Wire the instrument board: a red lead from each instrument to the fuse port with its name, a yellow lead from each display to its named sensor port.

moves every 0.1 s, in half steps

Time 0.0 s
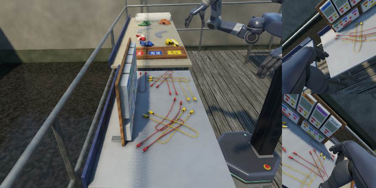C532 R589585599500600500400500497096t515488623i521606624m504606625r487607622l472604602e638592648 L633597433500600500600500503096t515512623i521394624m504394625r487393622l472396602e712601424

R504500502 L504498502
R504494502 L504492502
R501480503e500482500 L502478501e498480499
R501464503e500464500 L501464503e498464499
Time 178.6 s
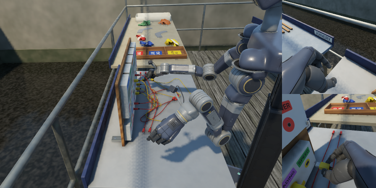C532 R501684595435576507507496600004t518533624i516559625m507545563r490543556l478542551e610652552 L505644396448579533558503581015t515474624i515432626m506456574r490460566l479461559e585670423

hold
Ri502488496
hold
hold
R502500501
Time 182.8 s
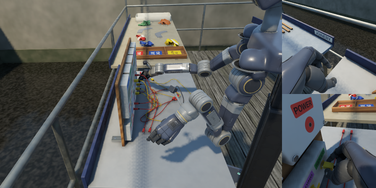C532 R489685594433574502501499600005t510536622i515566626m507545562r490543556l478542551e601646552 L505645396448579533558503582015t515474624i515432626m506456574r490460566l479461559e585670422

R524498499504502502500t501492500i500505499m500500502r500499502l500499501
R530500502504504502500t503492501i500504499m500499506r500497503l501497503
R528500501t503493502i500500499r500499505l501498505
R517500501502502501500t503496502i500498500m499500506r500499503
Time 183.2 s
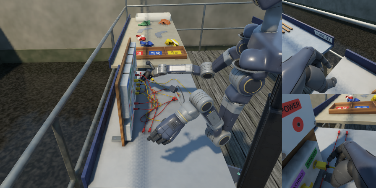C532 R495685595432573505504497600015t513527624i515569625m507544568r490541560l479539555e606649553 L505644396448579533558503582015t515474624i515432626m506456574r490460566l479461559e585670422

Rm499500506r500500502l500500502
Rr500500502l500500502
Rt501500500m500499503r500500502
Rm500500502r500500502
Rr500500502l500500502
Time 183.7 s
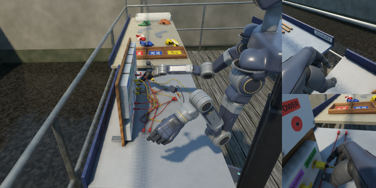C532 R495685595432573505504496600015t515526624i515568625m506543574r490541563l478539557e607650553 L505644396448579533558503581015t515474624i515432626m506456574r490460566l479461559e585670422

R503496499r500500502
R503496499r500500502
Rl501500501
Rr500499501
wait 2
R504500502t500505500i500495500
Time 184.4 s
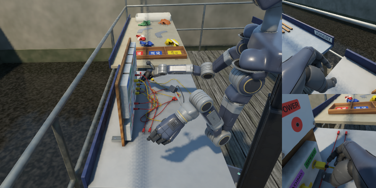C532 R495685595432573505504496600015t515526624i515568625m506544574r490540566l479539560e607650553 L505644396448579533558503581015t515474624i515432626m506456574r490460566l479461559e585670422

hold
R504500502t500505500i500494500
Rt500504500i501494500
Rt500504500i501494500
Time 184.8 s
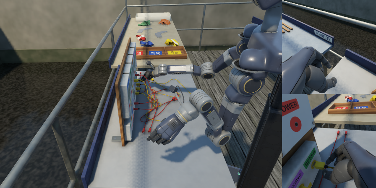C532 R495685595432573505504496600005t515532624i516561626m506544574r490540566l479539560e607650553 L505644396448579533558503581015t515474624i515432626m506456574r490460566l479461559e585670422

Rt500504500i501494500
Rt500505500i500494500
Rt500505500i501494500
Rt500501499i501494499
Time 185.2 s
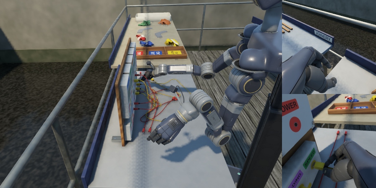C532 R496685596432573506504496600000t515536625i516556627m506544574r490540566l479539560e607650553 L505644396448579533558503581015t515474624i515432626m506456574r490460566l479461559e585670422

Rt501505498i501493497m500500499l500500499
Rt501510496i501489495m500500497r500500497l500500498
R495494496494504498500t501511497i502489496l501500497
R491490492491510496500m500500497r500500497
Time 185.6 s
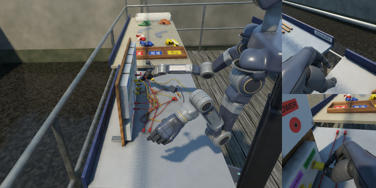C532 R495685595434575505507499600000t514537624i516554626m506544572r490540563l479539557e606649553 L505644396448579533558503581015t515474624i515432626m506456574r490460566l479461559e585670422

R487490490493508497500t502511497i502488496m500500497r500500497l501500497
R485492489t502513495i502486494m500500497r500500497
R481492490t503515495i503483493m500500497r500500497l500500498
R479494489t504517494i504481492m500500497r500500497l500500498
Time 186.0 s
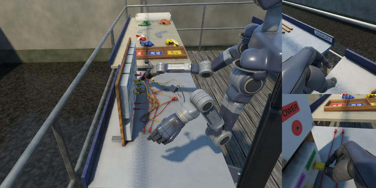C532 R495684595435576506510501599000t513539623i516555626m506544568r491540560l479539554e603647552 L506644396448579533558504581015t515474624i515432626m506456574r490460566l479461559e585670423

R475492487t503511497i502486495m500500497l500501498
R472492484t503505498i502491497r499502499l500501499
Rt503505499m500500501r499502501l500501501
R474494485m500500502r499501502l500500502
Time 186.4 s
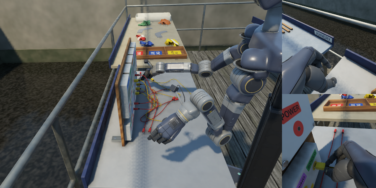C532 R494684595436576507511501599000t512540623i516556626m506544567r490541559l479540554e601646552 L506644397448579533558504581015t515474624i515432626m506456574r490460566l479461559e585670423

Rt503506498i502488496m500500502r500500502
Rt503507498i502487496
R476496485t504508497i503486495
R489500491498500510500t504509497i503484494
R499504497494502513500
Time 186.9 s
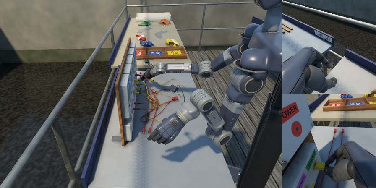C532 R495684595433574507513502599000t513540623i516556626m506544568r490541560l479540555e602647552 L506644396448579533558504582015t515474624i515432626m506456574r490460566l479461559e585670423

R495502496495502511500t503504499i502490497
R488498493
R481494488
R477492488
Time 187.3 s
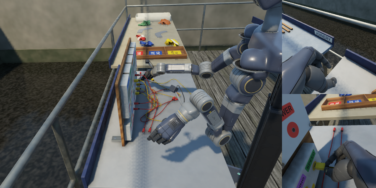C532 R495684595432573507514504599000t513540623i516556626m506544568r490541560l479540555e603648551 L506644396448579533558504581015t515474624i515432626m506456574r490460566l479461559e585670422

R473492486m500500501r500500501l500500501
R471492486
R468492482t504506498i502488496
R464492482
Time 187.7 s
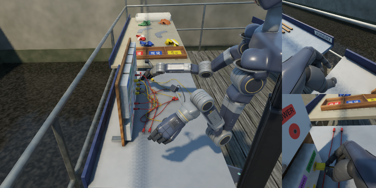C532 R494684595432573507516504599000t512541623i516557626m506544569r490541561l478540556e601647551 L506644397448579533558504581015t515474624i515432626m506456574r490460566l479461559e585670423

Rt504508498i502486495r500500499l501500499
Rt504508498i503484495m500500499
Rt504505499i502486496r500501499
Rt504503499i502488496
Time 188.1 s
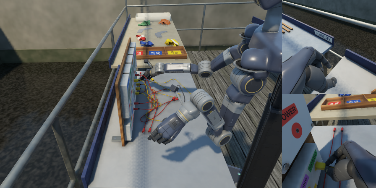C532 R493684594432573507516504599000t512542623i516557627m506544568r490541560l479540555e600646551 L506644396448579533558504581015t515474624i515432626m506456574r490460566l479461559e585670423

hold
R473492486i502488496m500500501r500500501l500500501
R488494493t503499500i501494498m500500502r500500502l500500502
R501496498t503490501i500504499m500499504l500500503
